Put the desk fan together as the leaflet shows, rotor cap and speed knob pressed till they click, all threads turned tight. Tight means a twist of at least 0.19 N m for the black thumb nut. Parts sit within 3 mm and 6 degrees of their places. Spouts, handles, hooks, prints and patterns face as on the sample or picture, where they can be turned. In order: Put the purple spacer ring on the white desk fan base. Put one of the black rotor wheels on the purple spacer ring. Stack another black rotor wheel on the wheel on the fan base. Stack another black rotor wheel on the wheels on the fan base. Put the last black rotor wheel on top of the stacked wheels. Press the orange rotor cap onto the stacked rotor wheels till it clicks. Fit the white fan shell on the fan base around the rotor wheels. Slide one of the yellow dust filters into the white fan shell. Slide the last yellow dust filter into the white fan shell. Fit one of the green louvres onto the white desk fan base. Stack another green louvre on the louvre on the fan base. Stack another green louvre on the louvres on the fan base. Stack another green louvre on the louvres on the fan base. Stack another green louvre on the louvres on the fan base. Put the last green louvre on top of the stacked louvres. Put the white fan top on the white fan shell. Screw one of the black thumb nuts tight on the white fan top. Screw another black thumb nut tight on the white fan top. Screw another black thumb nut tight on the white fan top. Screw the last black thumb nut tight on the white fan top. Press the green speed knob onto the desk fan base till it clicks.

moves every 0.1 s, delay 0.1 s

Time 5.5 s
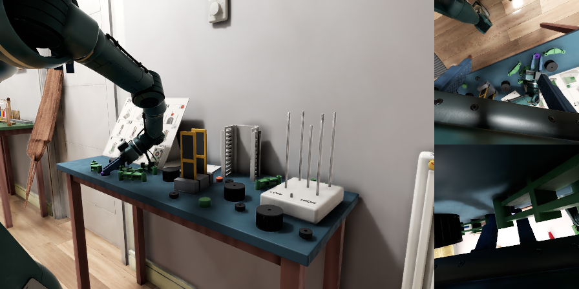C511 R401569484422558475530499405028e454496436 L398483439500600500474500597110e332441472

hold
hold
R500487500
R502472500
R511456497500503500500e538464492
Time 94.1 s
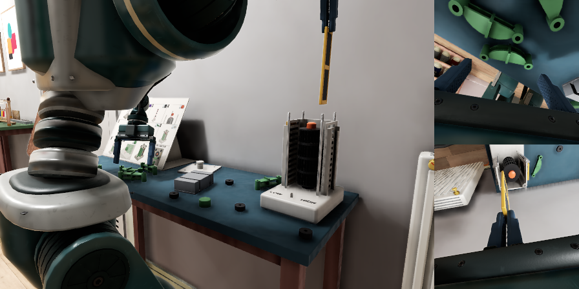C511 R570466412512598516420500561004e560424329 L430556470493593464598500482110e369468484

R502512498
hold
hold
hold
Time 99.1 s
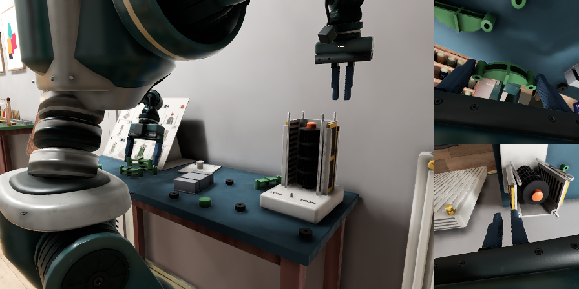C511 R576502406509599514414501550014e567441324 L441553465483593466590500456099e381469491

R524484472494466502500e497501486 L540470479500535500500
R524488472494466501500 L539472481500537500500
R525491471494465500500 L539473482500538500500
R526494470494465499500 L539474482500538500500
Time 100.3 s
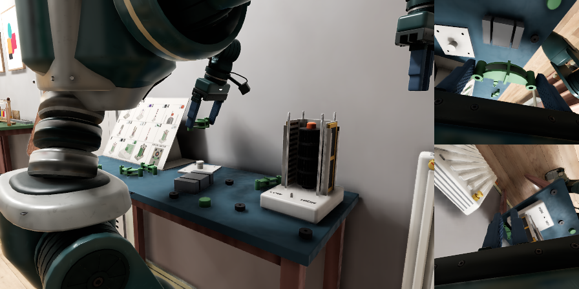C511 R599499379500600498413499451014e565446313 L492519442468592522443500418099e459453486

L541479482500540500500e527481471
L543479481500540499500e523484472
L544479480500540499500e520488473
L546479479500539500500
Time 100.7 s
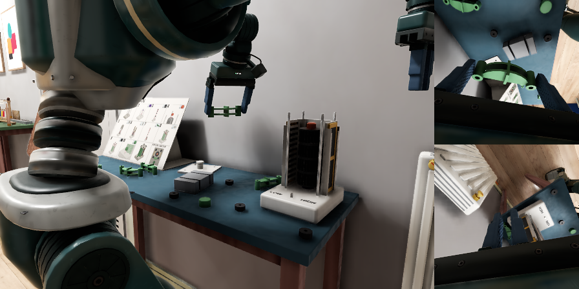C511 R599499379500600498413499452014e565446313 L510510434486592536407500463099e471446474

L547480478500538500500
L548481477500537500500
L550483475500537500500
L552486474500535500500
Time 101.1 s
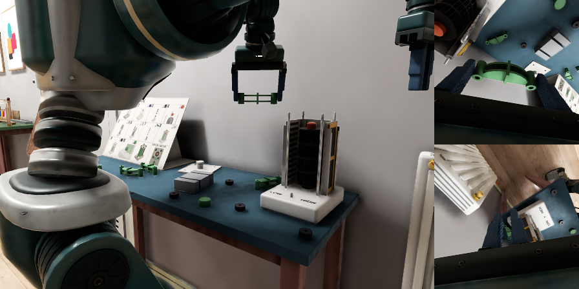C511 R599499379500600498413499452014e565446313 L531501425506592538402499518099e479443463

L554496473499533500500
L551507474499529499500
L534515482500521499500
L517518491500513499500
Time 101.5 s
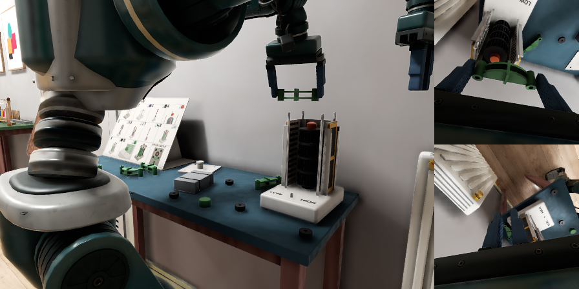C511 R599499379500600498413499452014e565446313 L552501414521593531419499559099e486445450

L506512498
L501505500
L500501500500500500500
hold
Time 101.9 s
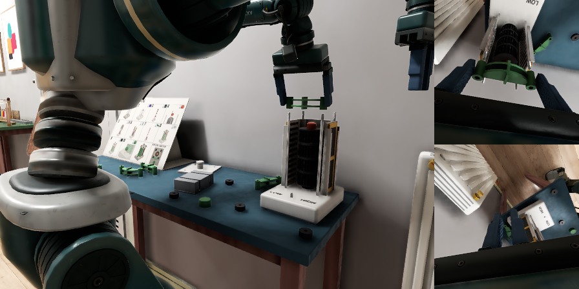C511 R599499379500600498413499452014e565446313 L555505413524593529424499565099e487448448

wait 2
L499502500
L499504499
L499505499
L500505499
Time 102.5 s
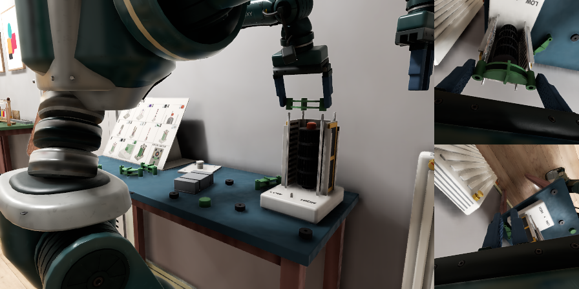C511 R599499379500600498413499452014e565446313 L554506413524593529424499565099e487448448

L500505500
L500505500
L500505500
L500503500
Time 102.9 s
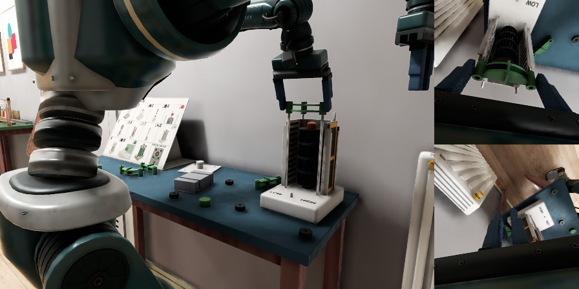C511 R599499379500600498413499452014e565446313 L554508412524593529424499565099e488449448

hold
hold
L500502500
L500510500
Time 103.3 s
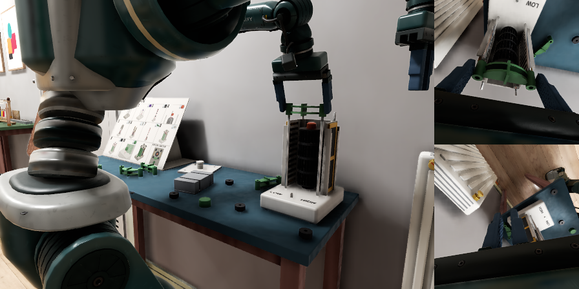C511 R599499379500600498413499452014e565446313 L554509412524593529424499565099e488450448

L500520500
L500529500
L500535500
L500537499
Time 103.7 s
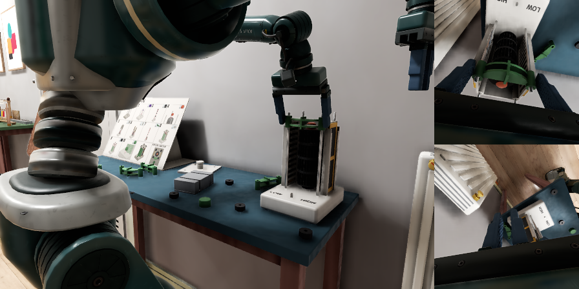C511 R599499379500600498413499452014e565446313 L554518413524593529424499565099e489453448

L499538500
L499538500
L499538500
L499538500
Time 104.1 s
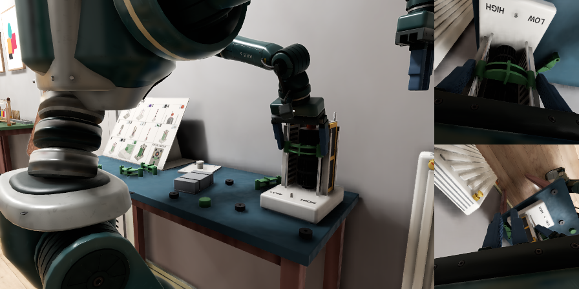C511 R599499379500600498413499452014e565446313 L554535413524592530424499565099e490462447

L499537500
L499538500
L499536500
L499525500500500501500
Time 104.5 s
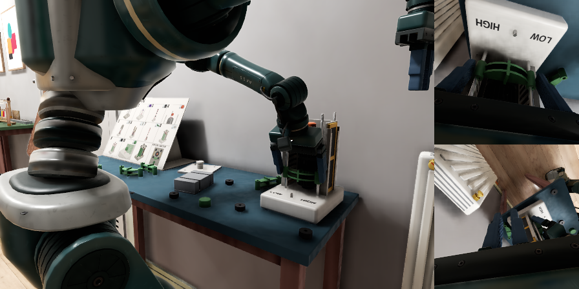C511 R599499379500600498413499452014e565446313 L554551413525592530424499565099e490471445

L499514500
L499506500
hold
hold
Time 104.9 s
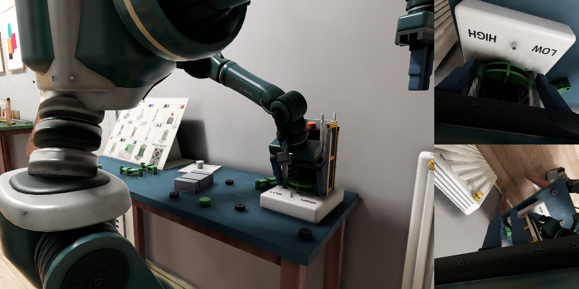C511 R599499379500600498413499452014e565446313 L554557413524592530424499565099e490476443

L498501500500500501509e497509504
Le496511505
L498501500
hold
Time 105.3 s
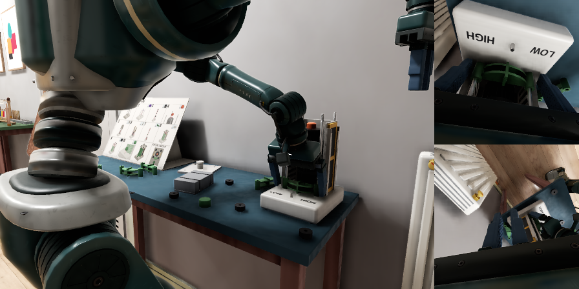C511 R599499379500600498413499452014e565446313 L554557413524592530424498565108e490479444

hold
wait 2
R492499510500500500540 L492494492e498503504
R483497522500500500540 L481488486e497503508
R472495535500500499540 L464485497e493496524
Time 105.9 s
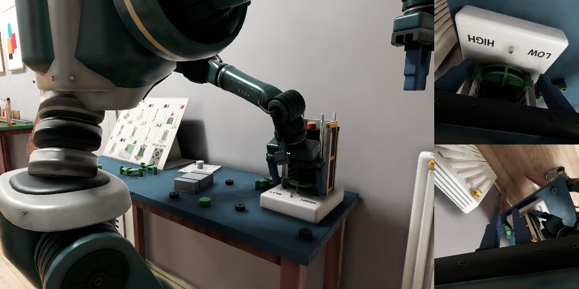C511 R597499382500600499412499452024e565446314 L551556410523593530425498566108e489479444

R465495544500500500540 L452486516
R462497549500500500540e504485536 L448490532
R462500549500500500540e502485540 L449494540500500501500
R463503547498500499540e500487544 L451497544
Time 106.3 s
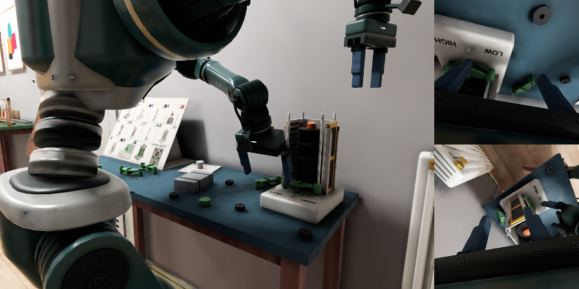C511 R582497401501600498413500452060e567441326 L532550418524592530425498566108e484475459

R462507547497500499540e498490550 L452498546500499501500
R463510547496500498536e495492555 L452499547499495502500
R464514545495500497500e492496556 L453499546498489502500
R466520543494500496500e488500560 L452500546497481503500
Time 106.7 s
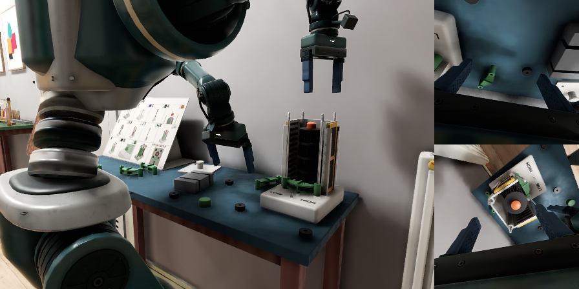C511 R566500421504600493412500452096e566436347 L511549437521593530422498562108e469471479

R468526541493500496500 L452500543495475504500
R470533538493500496500 L451500540494471504500
R472538534493500496500 L452500537494468503500
R476544530493500496500 L452500534493466502500
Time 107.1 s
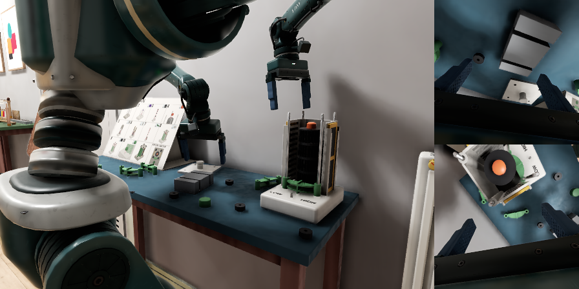C511 R553512438510598482412500452110e559439373 L490549454507596528404499529108e447470494

R480550525493500496500 L452499532492465501500
R485554519494500496500 L453499529492464500500
R489556514494500496500 L454499527492463499500
R493558509495500497500 L454500524492463498500
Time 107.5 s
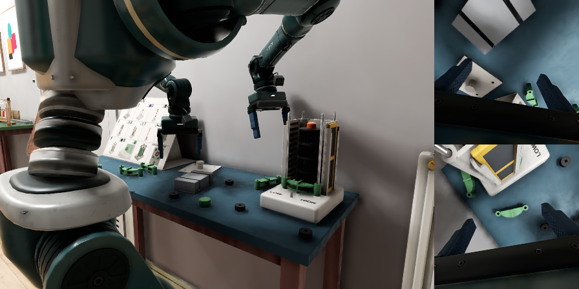C511 R544534448516595472412500452110e549452393 L469549467495599516403499477108e419470500

R495558506496499497500 L453500524492463497500
R498544503497499498500 L454499522493463495500
R499528501 L455499521494462494500
R500512500500500499500 L454499520495463494500
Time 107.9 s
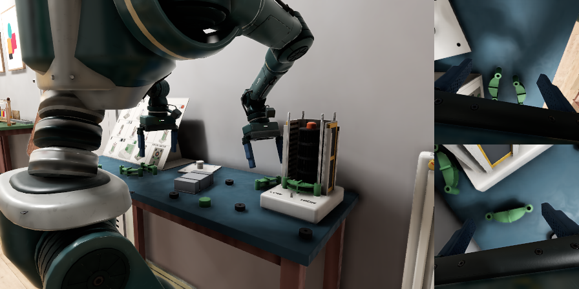C511 R542555450519592466413500451110e540469402 L449549477497600502430499429108e386469494

R501504500 L453499521496463493500
L453499520497463493500e442496445
L451499520498463492500
L451499519499464492500
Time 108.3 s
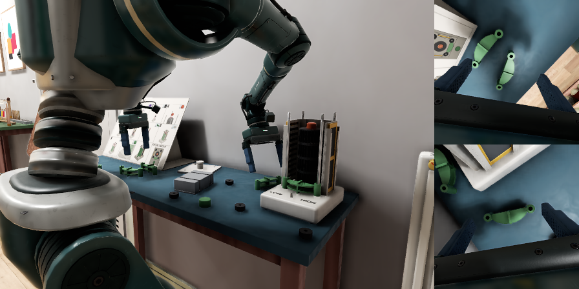C511 R543557450520592466413501451110e539471402 L429549485509600498478500403108e358466474

L447500521500465493500
L446502522502467493500e474499441
L446504522502469493500e481503447
L445508521502471494500e488503457
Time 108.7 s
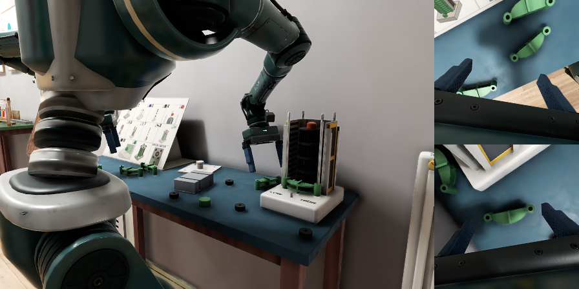C511 R543557450520592466413501451110e539471402 L406549493520598506528500404108e343465448

L447513521503474495500e493505467
L461516515503481497500
L478515509502489498500
L491509504
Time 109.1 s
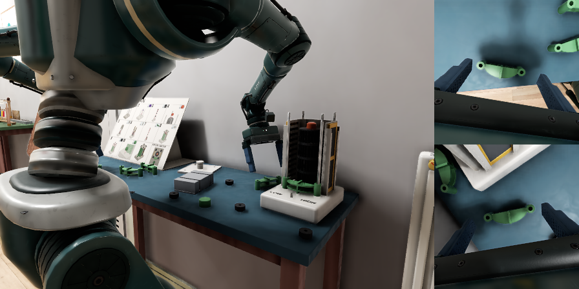C511 R543557450520592467413501451110e539471402 L387555500523596517558500419108e339467434

hold
hold
L501500500
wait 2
R499514501500500501500
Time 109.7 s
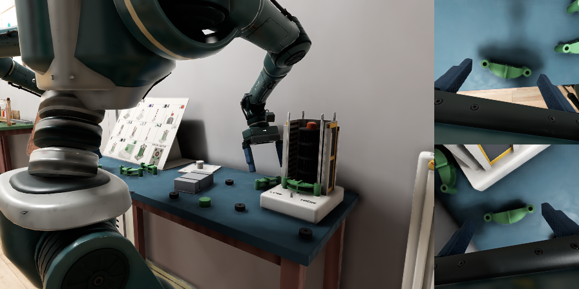C511 R543557450520592466413501451110e539471402 L385556501523596517560500420108e339468434

R498527501e493524501
R498530501e492528499
R500523500
R500512500
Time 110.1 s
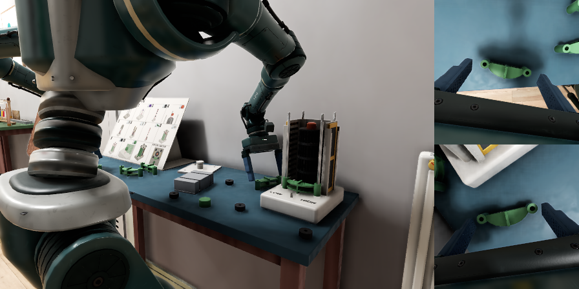C511 R542566450519592466413500451110e537479403 L385556501523596517560500420108e339468434

R500504500
hold
hold
R500500500500500500487
hold
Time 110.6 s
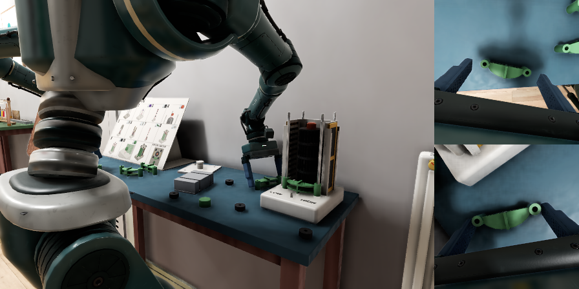C511 R542569450519592466413500451110e535482403 L385556501523596517560500420108e339468434

hold
hold
hold
R500500501500500500497
hold
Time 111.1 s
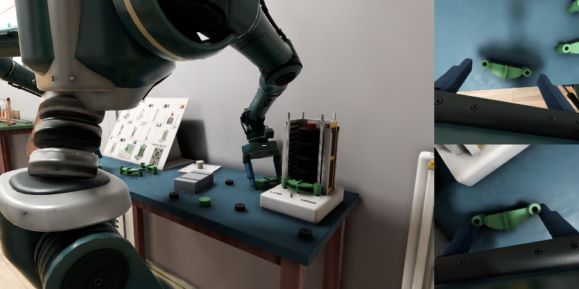C511 R542569450519592466413500451099e535482403 L385556501523596517560500420108e339468434

R500500500
hold
R500493499501499500500
R500480499501496500500
R499465497500489500500
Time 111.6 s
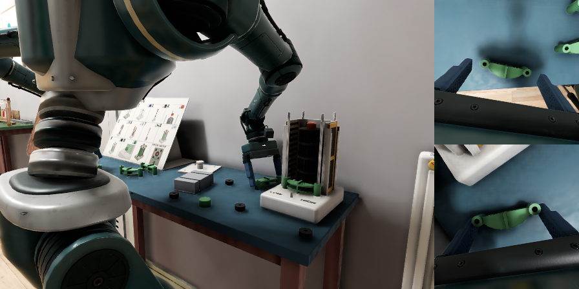C511 R542568450519592467413500450099e536481402 L385556501523596517560500420108e339468434

R496451492500480500500
R493447484500473500500
R489450477499468500500
R486457472499465500500
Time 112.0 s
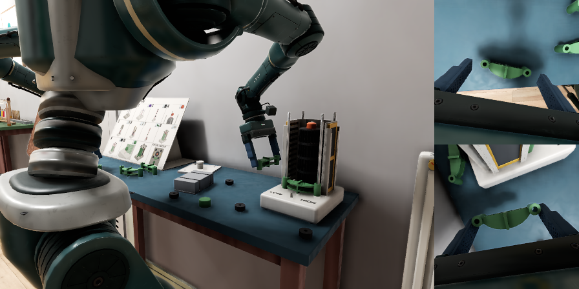C511 R540549447527593474430501429099e546464397 L385556501523596517560500420108e339468434

R485462469499463500500
R487464468499462500500
R491464468500462500500
R498464468500462500500
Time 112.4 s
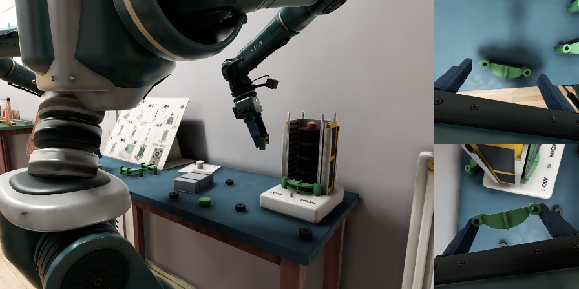C511 R534532434537592491476500403099e554446385 L385556501523596517560500420108e339468434

R507463469499462500500
R517463472499463500500e518476436
R526464476499464500500e516484427
R534467477499466500500e513495420
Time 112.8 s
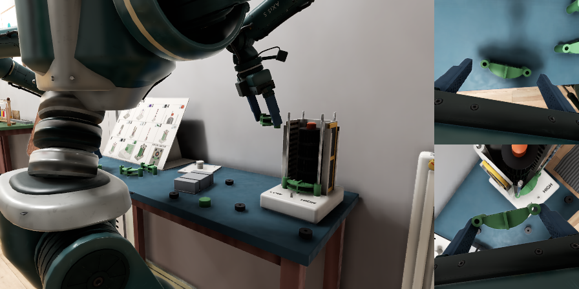C511 R537516422536592513532501405099e562434363 L385556501523596517560500420108e339468434

R540471476499468500500e508507419
R536483479500474500500e503513434
R523500487500484500500e502515462
R511509494499492499500
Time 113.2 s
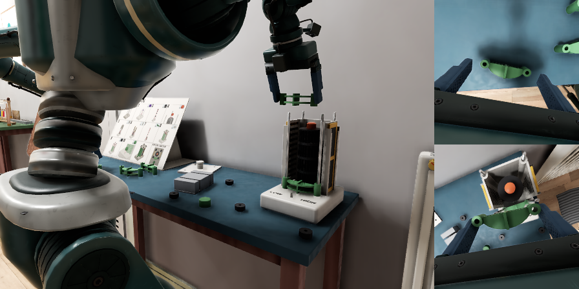C511 R552504412526593527570501429099e566436330 L385556501523596518560500420108e339468434

R504506499
hold
hold
hold
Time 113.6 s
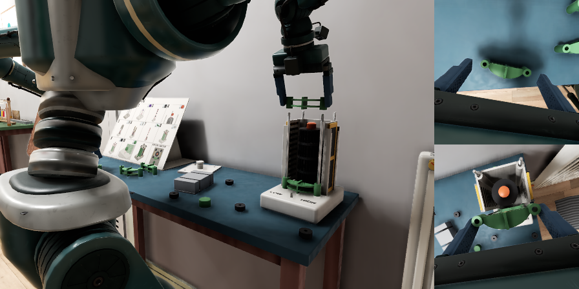C511 R555506410525593528575500434099e566438326 L385556501523596517560500420108e339468434

R500502500
R500504500
R500505500
R500505500
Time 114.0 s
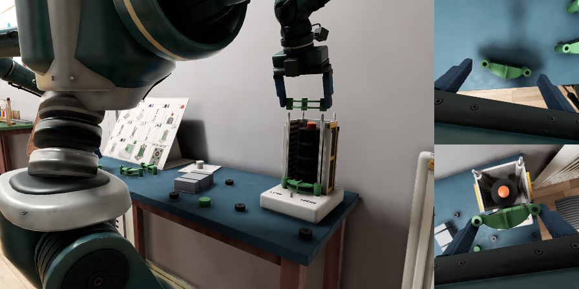C511 R555507411525593528575500434099e566439327 L385556501523596517560500420108e339468434

R499505500
R499505500
R500505500
R500504500
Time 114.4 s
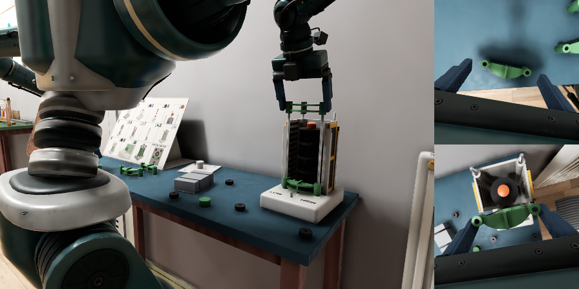C511 R555510411525593528575499434099e567439327 L385556501523596517560500420108e339468434

hold
hold
hold
R500504500 L500508499
R500514500 L499522498500499500500
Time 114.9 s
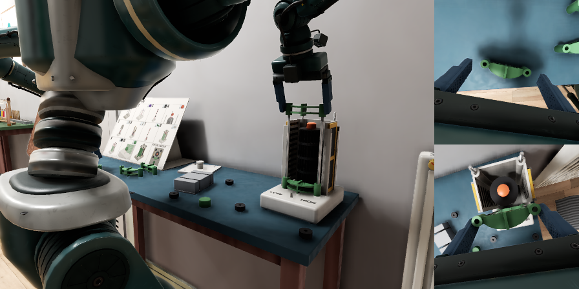C511 R555510410525593528575499434099e567440328 L385556501523596517560500420108e339468434

R500525500 L499529498
R500533500 L499526499
R500537500 L500517500
R500538500 L500508500
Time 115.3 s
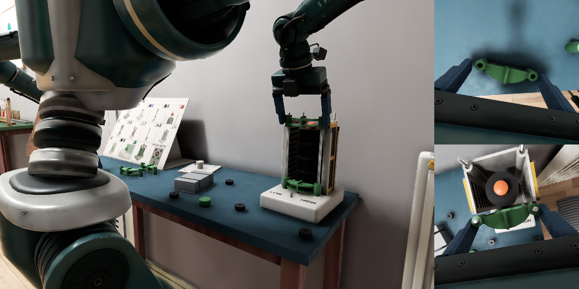C511 R555520410525593528575499434099e569444330 L385566500522596518560500420108e340471438

R500538499
R500538499
R500538500
R500538500
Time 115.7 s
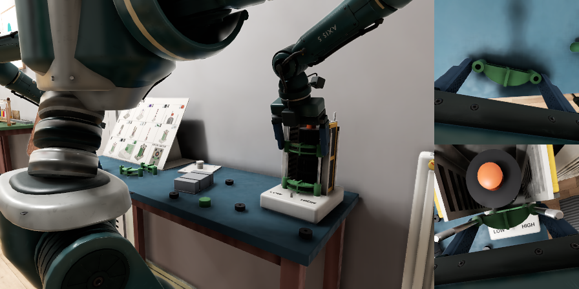C511 R555536410525593528575499434099e571453334 L385568500522596518560501420108e341471439

R500532500
R500521499
R499510500
R499504500
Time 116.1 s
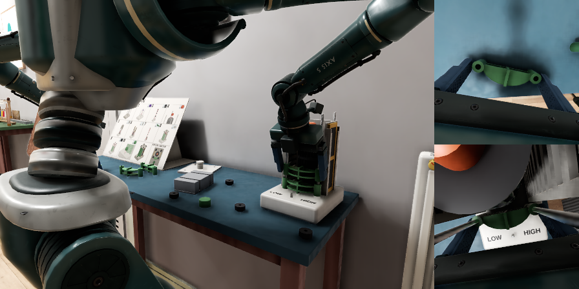C511 R555550410525593528575499434099e572460338 L385568500522596518560501420108e341471439

hold
hold
R498499498
R495499497e500504497
R491500494e500509494
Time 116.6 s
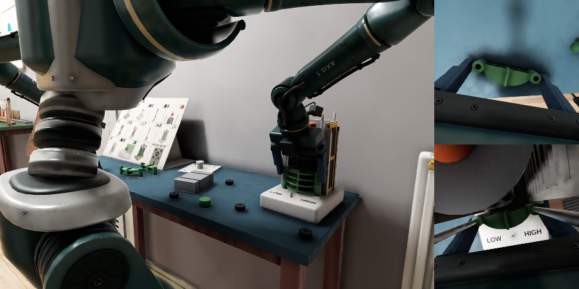C511 R554551410525593528575499434099e572461338 L385568500522596518560501420108e341471439

R487500492e500509494
R484500490
R484500491
R487500493
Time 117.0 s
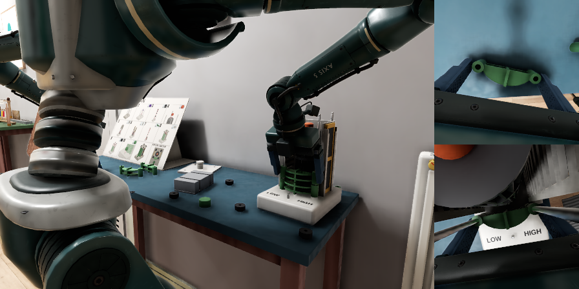C511 R551550408526592528575499434099e572464336 L385568500522596518560501420108e341471439

R490501495
R493501496
hold
hold
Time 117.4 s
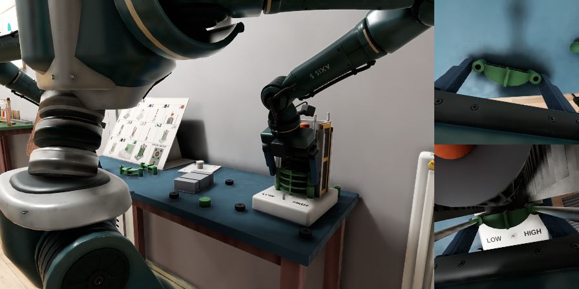C511 R549550407526592528575499434099e572465336 L385568500522596518560501420108e341471439

R494501497
R492501495
R490501492
R491501492
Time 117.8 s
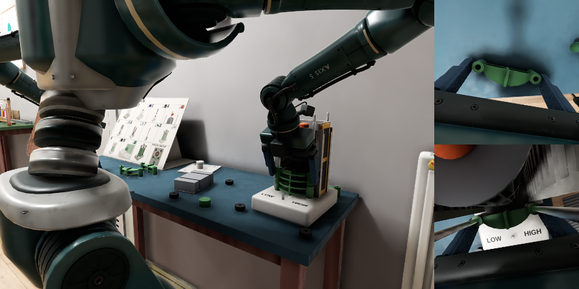C511 R548550406526592529575499434099e572465336 L385568500522596518560501420108e341471439

R493501493
hold
hold
hold
